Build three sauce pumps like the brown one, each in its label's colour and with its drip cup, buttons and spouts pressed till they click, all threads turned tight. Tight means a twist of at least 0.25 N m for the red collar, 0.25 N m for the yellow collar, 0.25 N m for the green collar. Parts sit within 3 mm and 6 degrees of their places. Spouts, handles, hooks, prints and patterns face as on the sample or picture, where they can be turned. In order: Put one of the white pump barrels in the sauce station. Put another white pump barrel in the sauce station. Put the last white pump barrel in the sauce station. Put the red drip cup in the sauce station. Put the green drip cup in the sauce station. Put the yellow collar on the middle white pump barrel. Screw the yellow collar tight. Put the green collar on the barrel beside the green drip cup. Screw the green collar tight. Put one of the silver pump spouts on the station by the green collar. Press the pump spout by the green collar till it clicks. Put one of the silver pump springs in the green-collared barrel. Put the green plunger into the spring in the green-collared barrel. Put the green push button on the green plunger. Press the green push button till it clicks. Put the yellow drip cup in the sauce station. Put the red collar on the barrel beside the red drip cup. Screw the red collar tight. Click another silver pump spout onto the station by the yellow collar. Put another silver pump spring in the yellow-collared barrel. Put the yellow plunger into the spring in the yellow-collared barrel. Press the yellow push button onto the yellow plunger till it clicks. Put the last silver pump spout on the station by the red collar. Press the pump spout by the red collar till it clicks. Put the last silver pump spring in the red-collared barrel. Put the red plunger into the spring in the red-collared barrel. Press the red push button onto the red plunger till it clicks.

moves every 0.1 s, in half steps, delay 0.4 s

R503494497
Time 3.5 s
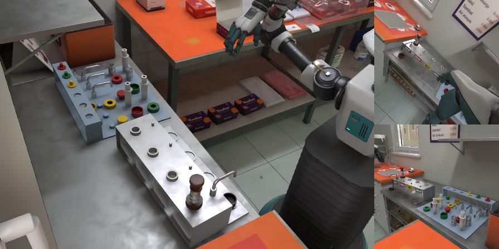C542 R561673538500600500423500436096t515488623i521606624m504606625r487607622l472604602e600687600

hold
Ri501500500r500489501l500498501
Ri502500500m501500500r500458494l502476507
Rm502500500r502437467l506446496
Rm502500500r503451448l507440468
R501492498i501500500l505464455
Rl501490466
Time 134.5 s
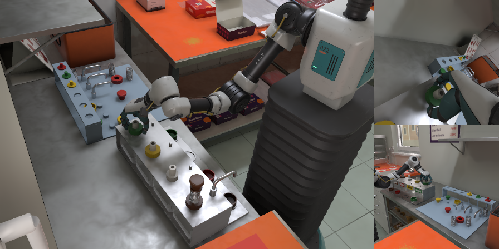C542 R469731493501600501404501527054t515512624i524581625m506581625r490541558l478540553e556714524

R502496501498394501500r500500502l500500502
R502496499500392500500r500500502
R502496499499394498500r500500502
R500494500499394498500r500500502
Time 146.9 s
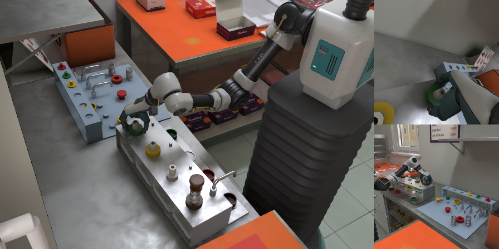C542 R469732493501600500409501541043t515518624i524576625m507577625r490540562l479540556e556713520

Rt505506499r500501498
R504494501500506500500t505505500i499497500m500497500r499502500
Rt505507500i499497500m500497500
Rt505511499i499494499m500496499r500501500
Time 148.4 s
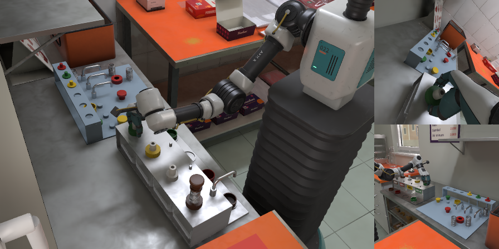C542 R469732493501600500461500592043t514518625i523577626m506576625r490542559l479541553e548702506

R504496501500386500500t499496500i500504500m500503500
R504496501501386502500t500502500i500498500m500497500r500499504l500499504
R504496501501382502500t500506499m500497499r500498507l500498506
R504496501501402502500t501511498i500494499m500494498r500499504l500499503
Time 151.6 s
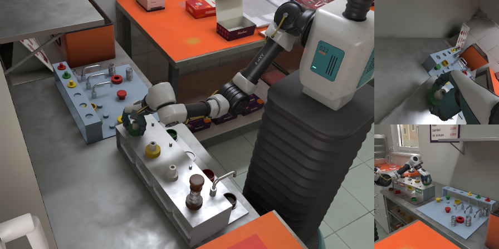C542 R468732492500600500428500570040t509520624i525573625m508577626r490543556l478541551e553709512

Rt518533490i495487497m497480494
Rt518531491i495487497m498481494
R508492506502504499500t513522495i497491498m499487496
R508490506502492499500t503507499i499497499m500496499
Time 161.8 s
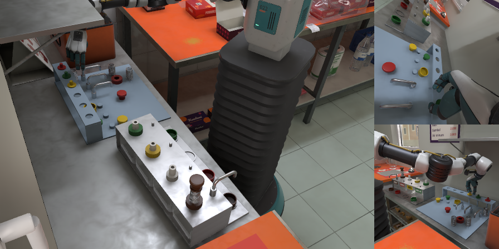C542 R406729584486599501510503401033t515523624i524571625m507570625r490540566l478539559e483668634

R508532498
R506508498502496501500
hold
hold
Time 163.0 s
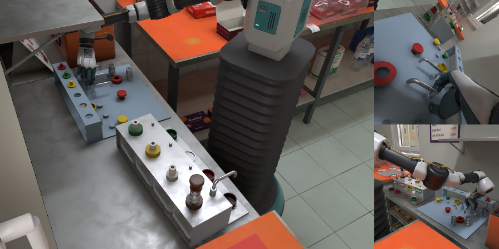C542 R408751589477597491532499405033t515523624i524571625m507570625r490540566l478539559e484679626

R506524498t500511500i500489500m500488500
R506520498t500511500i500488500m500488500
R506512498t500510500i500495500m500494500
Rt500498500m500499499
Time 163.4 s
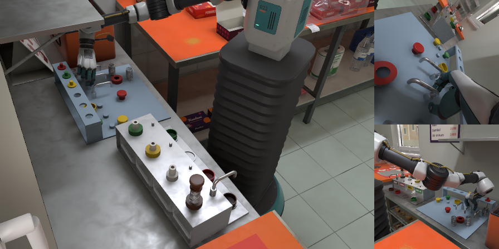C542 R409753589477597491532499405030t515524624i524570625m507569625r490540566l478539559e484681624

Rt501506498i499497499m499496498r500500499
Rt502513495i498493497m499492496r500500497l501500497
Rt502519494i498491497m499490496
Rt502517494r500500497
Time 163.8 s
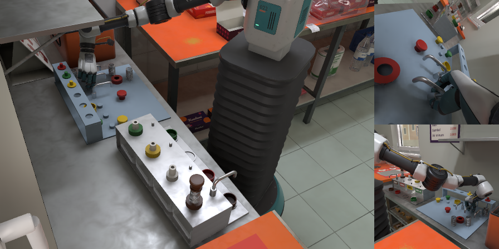C542 R409756588477597491532499405014t515531625i524561626m507560626r490540566l478539559e484682621

Rt502518494i499491497m500490496r500500497l501500498
Rr500500497l501501498
Rr500500497l500500498
Rr500500497l500500498
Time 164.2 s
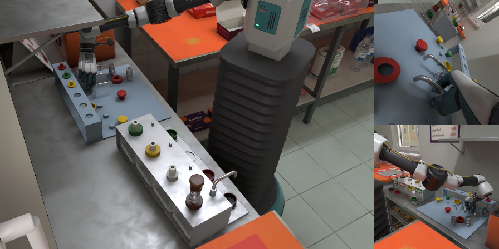C542 R409756589477597491532499405011t515533624i523560625m506559625r490540563l479539557e484682621

hold
R504482501r500501498l500501498
R504462501
R509438493
R515422479t501518494r499501499l500501499
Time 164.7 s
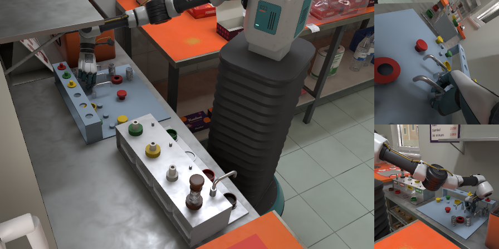C542 R409756588477597491532499405011t515533624i524559625m506559625r490540559l479540554e484682621

R527420457500498500500
R538426431499498498500
R550440413501496498500r500501499l500501499
R555452403501496498500
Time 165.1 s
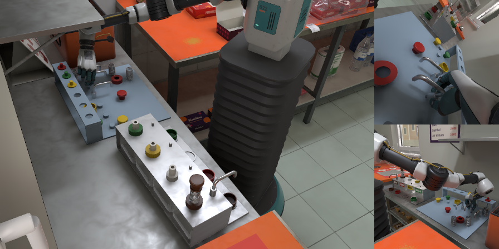C542 R409749588477597492532500405011t516533624i524560625m506559625r490541558l479541552e485677630

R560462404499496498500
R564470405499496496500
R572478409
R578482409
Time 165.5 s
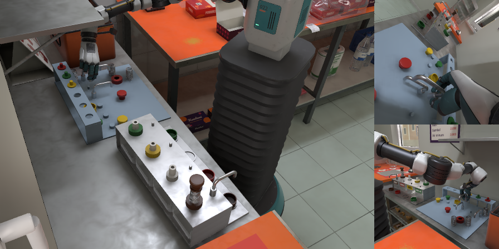C542 R417735574478597492534500406011t516533624i524559625m506559625r490542556l478542551e485669637

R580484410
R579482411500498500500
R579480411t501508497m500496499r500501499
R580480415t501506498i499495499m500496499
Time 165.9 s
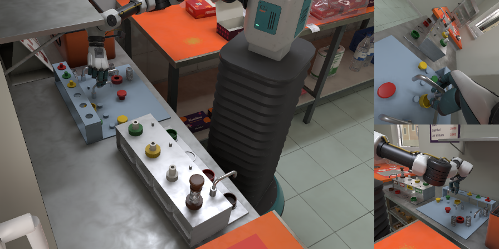C542 R431730555480598492536500407011t516533624i524560625m506559625r490542556l478542551e486675635

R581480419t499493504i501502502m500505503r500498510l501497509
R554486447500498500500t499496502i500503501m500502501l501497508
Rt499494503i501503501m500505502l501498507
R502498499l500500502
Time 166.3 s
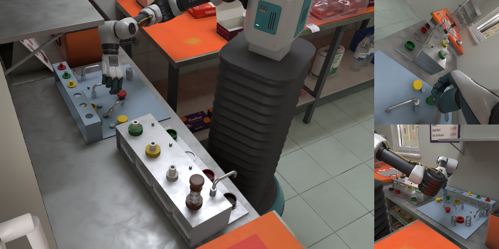C542 R449727535480598492537500407000t516544621i523554623m506551623r490543556l478542551e492691625

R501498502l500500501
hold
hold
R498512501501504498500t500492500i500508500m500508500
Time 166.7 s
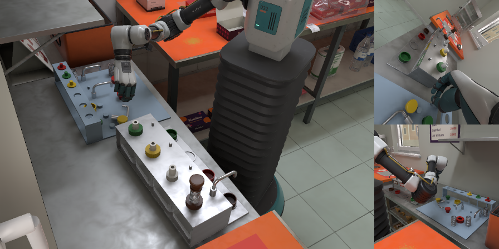C542 R456725528480598492538500407002t515538624i524556625m506555625r490540566l479539559e495699618

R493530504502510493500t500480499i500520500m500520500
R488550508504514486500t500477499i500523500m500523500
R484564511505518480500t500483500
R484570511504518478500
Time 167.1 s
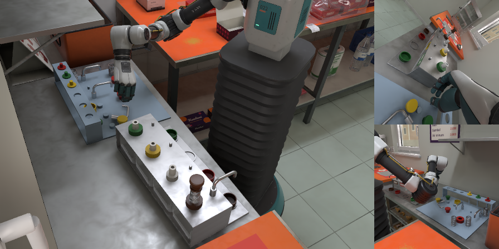C542 R456725529480598492538500407005t515537625i524557625m506557625r490540566l479539560e495699618

R488570510505518480500
R493556506504516486500
R497540505504512491500
R501518502
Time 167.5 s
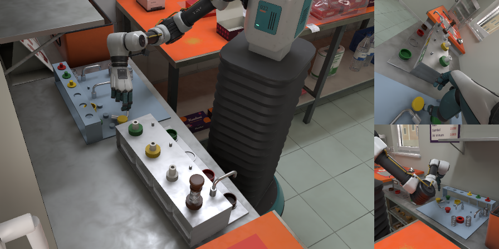C542 R453737531491599496527499404052t515513624i524581625m506581625r490540566l479539560e498702615

R502504501502502499500
hold
R502496499
hold
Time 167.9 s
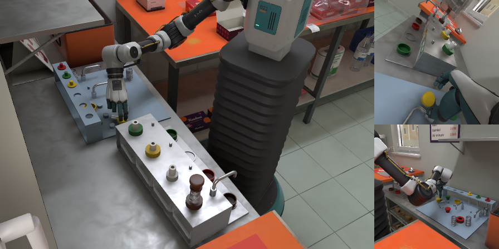C542 R452748532500600500518500402055t515512625i524582625m506582625r490540566l479539560e500705612

R502504499
R500518500
R500526500
R502524499
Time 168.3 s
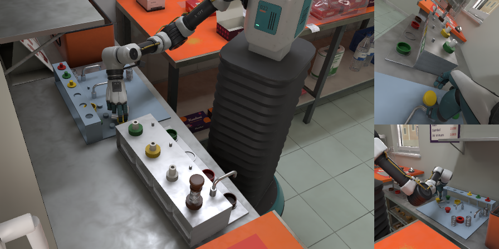C542 R452748532500600500517500402055t515512625i524582625m506582625r490540566l479539560e500705612

R502516499t500513500i500488500m500488500
R502508499t500504500i499498501m500498500
Rt501511499i499495500m500496499r500500498l500500498
Rt500504500i500495500m500495500r500500501l501500500
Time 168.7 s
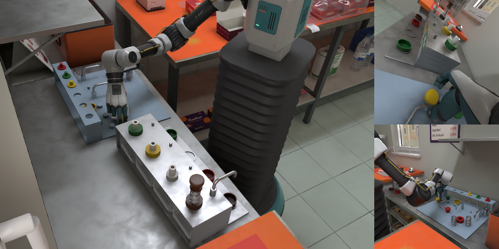C542 R451753532500600500517500402055t515512625i524582625m506582625r490540566l479539560e502707610

Rt500504500m500495500r500500501l500500501
Rt500498500i500500499m500496500l500500501
R502498501t501508498i499498499m500499499r500500499
Rt502517497i499494499m500496499r500500497l501500497
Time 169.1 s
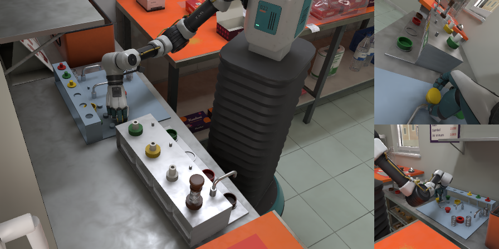C542 R451755532500600500517500402038t515521625i524575626m506574625r490540565l479539559e502707610

Rt502522495i499490499m500493498
Ri499489498r500500497
Ri499487497m500490497r500500497l501500497
Rr500500497
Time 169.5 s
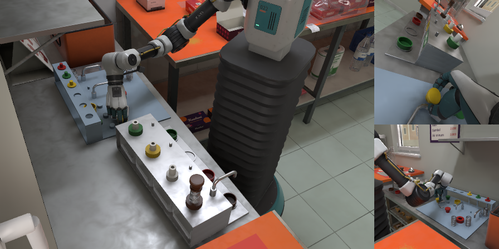C542 R451755532500600500517500402035t515523624i524574625m506573625r490540564l479539558e502707610

Rr500500497l500500498
R504494499t501520495m500492498r500500497l500500498
R504484501
R509474504i498489498r500501498l500501498
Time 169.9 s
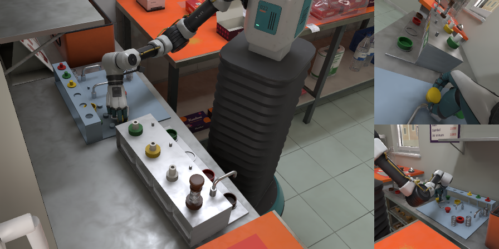C542 R451755532500600500517500402034t515523624i524573625m506572625r490540561l479539555e502707610

R526466511
R550466523
R571472536t503520495m499491497r500501499l500501499
R584480547
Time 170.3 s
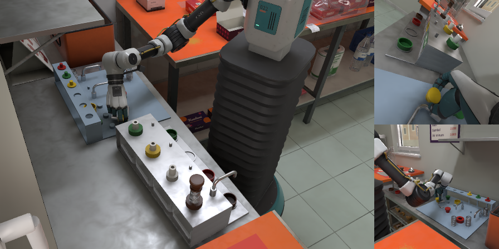C542 R452752532500600500517500402034t515523624i524573625m507572625r490540558l479539553e502706611

R588490552
R585498549r499501499l500501499
R569506538
R546510524
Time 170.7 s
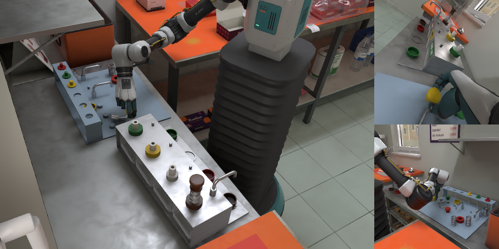C542 R464747539500600500517500402034t515523624i524573625m506572625r490541557l478541551e503701628

R524508512
hold
hold
hold
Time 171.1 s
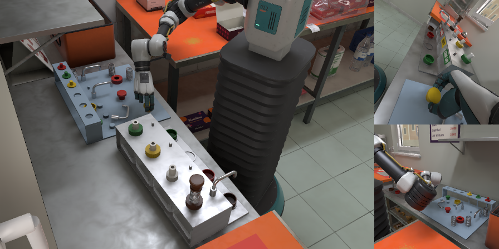C542 R478748548500600500517500402034t515523624i524573625m506572625r490542556l478542551e503690644

hold
hold
R499500498
Rt501520495i499488498r500501500
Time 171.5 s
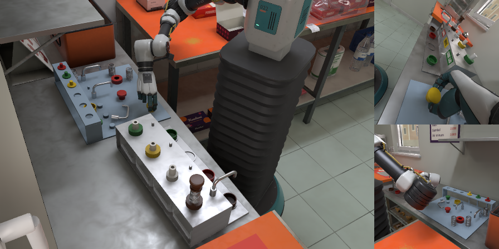C542 R479749549500600500517500402034t515523624i524573625m506572625r490542556l478542551e503690645

hold
hold
R501510498
R499524498
R499526498
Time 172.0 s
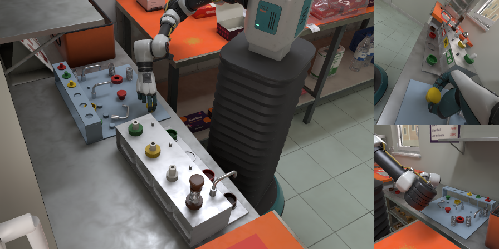C542 R479749549500600500517500402034t515523624i524573626m506572625r490543556l478542551e503690644

R501520498
hold
R501502498t501515496i499491498m500494498
Rt500505499i500497499m500498499
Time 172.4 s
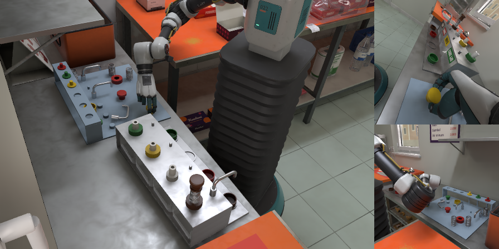C542 R479753549500600500517500402034t515523624i524573626m506572625r490543556l478542551e507695643

R501500498t500499500i500501500m500501500
Rt500497500i500503500m500503500
Rt500496500i500505500m500505500
Rt501491500i500508500m500509500r500498503l500498504
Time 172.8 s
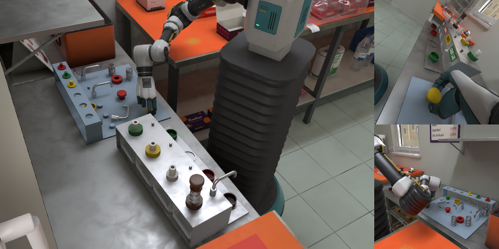C542 R478755548500600500517500402035t515522624i524573625m506572625r490543556l478542551e508697642

Rt501493500i500505500m500506500r500497504l500499503
Rr500498506l501498505
Rt500499500l501499503
hold
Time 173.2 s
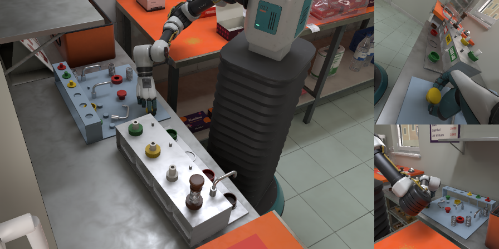C542 R479755548500600500517500402047t515517624i524579626m506578625r490542557l478541551e508697642

R502492499m501500500r500500502l500500502
R502484499r500500502
R502478499r500500502l500500502
R501476498r500500502
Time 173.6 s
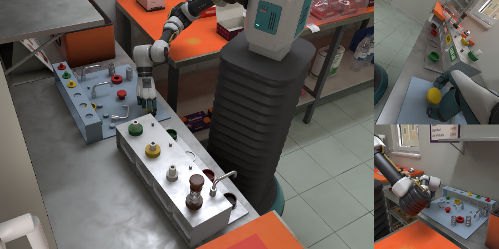C542 R479755548500600500517500402054t515512624i524581626m506581625r490540563l479539556e508697642

R501482498l501500502
R501490498
hold
hold
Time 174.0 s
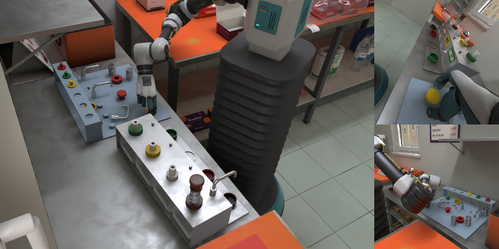C542 R479751549500600500517500402054t515512624i524581626m507581625r490540565l478539558e506693643

R490490495500502506500t500511500i500490500m500490500
R476484490498504515500t500506500i499497500m500498500l500500499
R463478486498504523500t500503500i500496500m500497500l500500499
R454478484498504530500t500504500i500496500m500495500l500499500
R453480482497506534500t500507499i500495499m499495499r500500499l500500499
